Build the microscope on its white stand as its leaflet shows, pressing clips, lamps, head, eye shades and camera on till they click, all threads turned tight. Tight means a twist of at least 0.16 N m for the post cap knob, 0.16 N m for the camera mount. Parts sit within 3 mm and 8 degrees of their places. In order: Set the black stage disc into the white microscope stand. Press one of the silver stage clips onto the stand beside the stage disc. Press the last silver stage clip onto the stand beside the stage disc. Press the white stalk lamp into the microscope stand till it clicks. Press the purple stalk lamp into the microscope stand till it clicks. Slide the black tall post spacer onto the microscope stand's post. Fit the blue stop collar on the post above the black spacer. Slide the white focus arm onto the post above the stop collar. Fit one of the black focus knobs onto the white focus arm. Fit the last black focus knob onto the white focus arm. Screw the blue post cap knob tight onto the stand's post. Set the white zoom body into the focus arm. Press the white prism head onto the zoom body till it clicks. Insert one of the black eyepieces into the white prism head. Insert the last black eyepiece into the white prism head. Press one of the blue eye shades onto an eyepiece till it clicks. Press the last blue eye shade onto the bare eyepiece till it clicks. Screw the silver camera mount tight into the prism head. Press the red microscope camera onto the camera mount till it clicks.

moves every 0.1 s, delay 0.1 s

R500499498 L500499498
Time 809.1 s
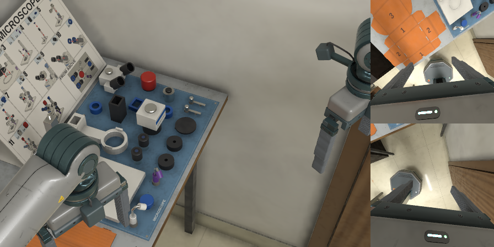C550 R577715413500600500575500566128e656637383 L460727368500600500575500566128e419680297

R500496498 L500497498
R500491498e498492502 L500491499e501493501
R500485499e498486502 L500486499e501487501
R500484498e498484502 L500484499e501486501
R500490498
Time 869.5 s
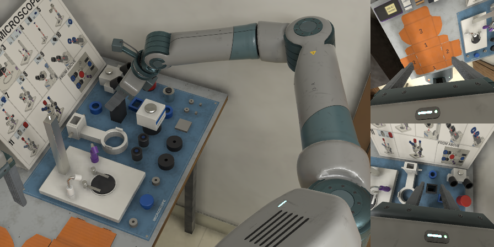C550 R453778500451585520538500592053e566697467 L416723373500600500554500584128e396676293

hold
R500500498
R500499498500500500460
R500499498500500500460
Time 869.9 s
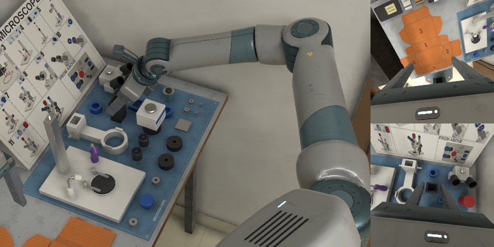C550 R453780500451585520538500592052e566698467 L416723373500600500554500584128e396676293

R501499499500500500462
R501499499
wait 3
R500493499
R500486498
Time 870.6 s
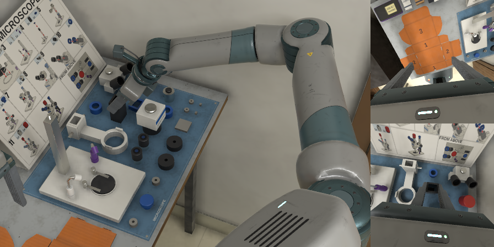C550 R453780500451585520538500592036e566698467 L416723373500600500554500584128e396676293

R496471493
R492460486
R487450478
R483445471e491480501 Le500501501
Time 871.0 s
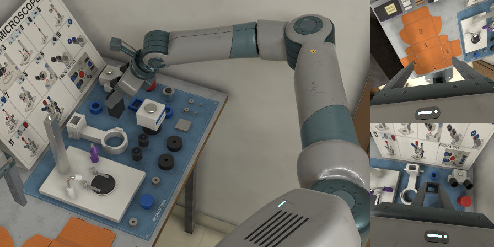C550 R451769497451585521538500592036e567694467 L416723373500600500554500584128e396676293

R480444466e487477500
R478445463 Le501498502
R477447461
R476447460
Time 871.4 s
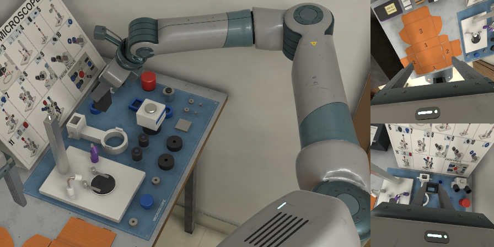C550 R444751486451585521538500592036e563686467 L415723373500600500554500584128e396676293

R476448459
R475448459
R475449458
R475450457
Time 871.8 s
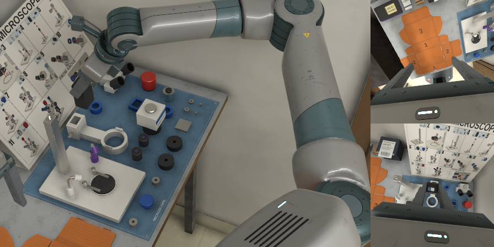C550 R436735473451585521538499592036e554679466 L416723373500600500554500584128e396676292

R474451456
R474454456
R475463456
R477474460e468482491
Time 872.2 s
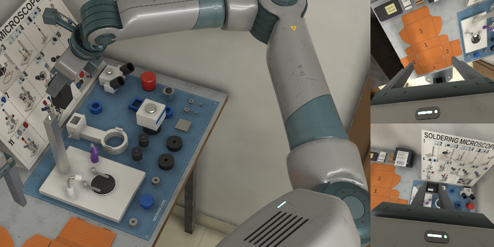C550 R428720458451585521538500592036e543671463 L416723373500600500554500584128e396675293

R484491471
R491502483
R497507493
hold
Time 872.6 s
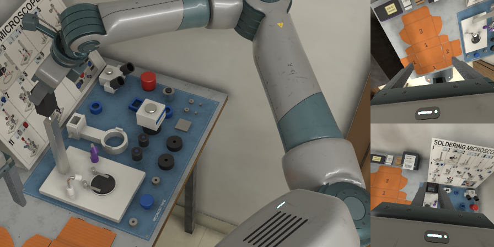C550 R424719451451585521538499592036e538669462 L415723373500600500554500584128e396675293

hold
hold
hold
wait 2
R501504498
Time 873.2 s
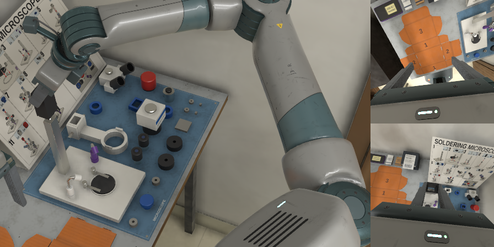C550 R423719451451585520538500592036e538669462 L416723373500600500554500584128e396675293

R501509498500500501500
R501514499
R501516499
R501515499
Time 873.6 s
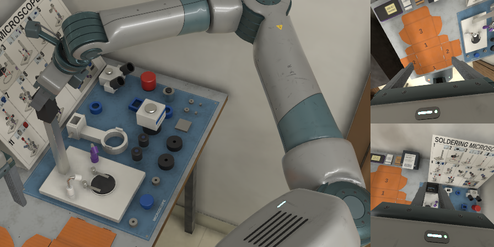C550 R424723451451585520538500592036e538672463 L416723373500600500554500584128e396675293

R501512498
hold
hold
hold
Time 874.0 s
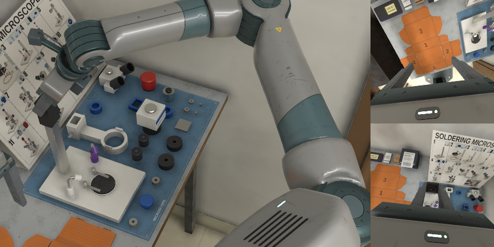C550 R424727451451585520538500592036e539673463 L416723373500600500554500584128e396675293

hold
R500505499
R500513499
R500528499e496512501
R501540498e497518502
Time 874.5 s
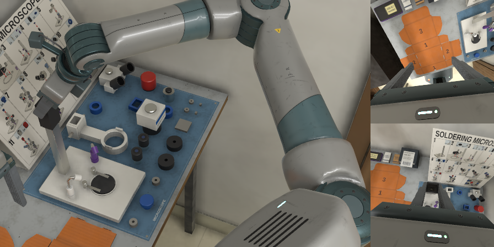C550 R424731451451585520538500592036e538675463 L416723373500600500554500584128e396675293

R501550498e496523502
R501555499e496526502
R501558499
R501559499
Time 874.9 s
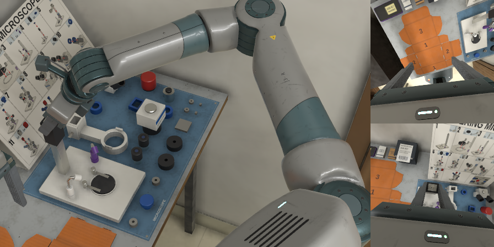C550 R424748451451585521538500593036e538683464 L416723373500600500554500584128e396675293

R501558499
R501556499
R501549499e492526498
R501540499e493520498
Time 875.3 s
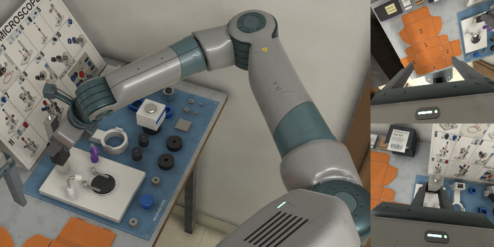C550 R424767451451585520538500593036e536693464 L416723373500600500554500584128e396675293

R501527499
R501519499
hold
hold
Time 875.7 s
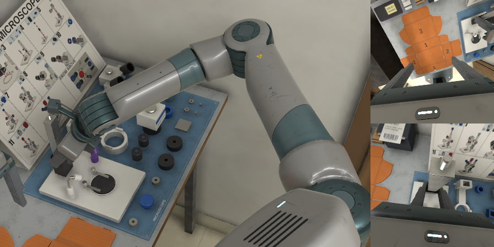C550 R424775451450584521538500593036e535697464 L415723373500600500554500584128e396675293

hold
hold
R500500499500500500515
R501498499
R503493498
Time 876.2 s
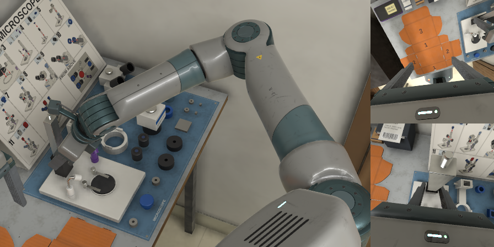C550 R424776451451584521538500593051e535697464 L415723373500600500554500584128e396675293

R507485496
R513475492
R519467490500501500500
R525463490500505500500
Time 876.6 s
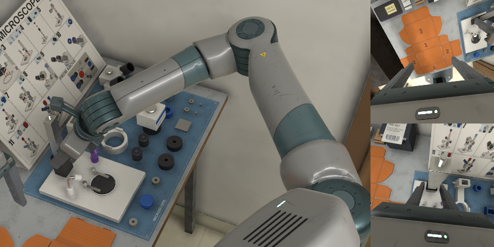C550 R427769450450584521538500592051e539694465 L416723373500600500554500584128e396675293

R531465493500510500500e517483503
R534476501500516500500
R534488512500521500493
R531499523500523500500
